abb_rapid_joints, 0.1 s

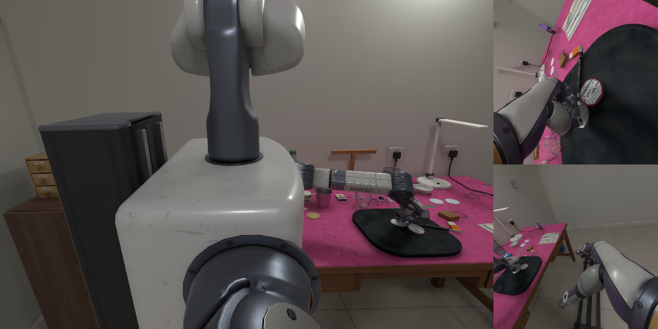R joints 56 40 -34 129 -123 80 -92, 508 -66 305, 10 74 -67, 99 -11 2, 96, tips 15 -12 123, 21 106 124, 4 106 125, -13 107 122, -28 104 102. L joints 51 51 -53 78 28 -68 31, 654 475 28, -6 37 -93, -98 -21 -2, 0, tips 18 -36 106, 19 -56 107, 7 -45 65, -10 -41 58, -22 -41 53. Torso joints 605. Base. Camera 70 -315 533, -1 95 -32, 100 0 -3
T_ROB_R: MoveAbsJ [55.9,40.5,-33.6,128.6,-123.3,79.6,-91.6], vmax, fine, tool0;
T_ROB_R: g_MoveTo 96.0;
T_ROB_R: Set_thumb [14.9,-12.0,123.1];
T_ROB_R: Set_index [21.1,105.6,124.2];
T_ROB_R: Set_middle [3.9,106.3,125.3];
T_ROB_R: Set_ring [-12.6,106.7,121.6];
T_ROB_R: Set_little [-28.2,104.3,102.2];
T_ROB_L: MoveAbsJ [51.4,51.5,-52.9,78.2,28.3,-68.3,31.2], vmax, fine, tool0;
T_ROB_L: g_MoveTo 0.0;
T_ROB_L: Set_thumb [17.6,-35.6,105.8];
T_ROB_L: Set_index [18.7,-55.9,107.3];
T_ROB_L: Set_middle [6.7,-44.5,64.7];
T_ROB_L: Set_ring [-10.1,-41.0,58.1];
T_ROB_L: Set_little [-21.6,-40.6,52.8];
Set_torso [604.5];
Set_base [0.0,0.0,0.0];

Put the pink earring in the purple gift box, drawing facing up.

T_ROB_L: MoveAbsJ [53.5,50.7,-53.4,80.0,26.6,-72.6,30.9], vmax, fine, tool0;
T_ROB_L: Set_thumb [17.6,-37.6,104.8];
T_ROB_L: Set_index [19.5,-53.4,106.3];
T_ROB_L: Set_middle [6.7,-44.5,66.7];
T_ROB_L: Set_ring [-10.2,-42.5,58.4];
T_ROB_L: Set_little [-21.5,-40.6,53.8];
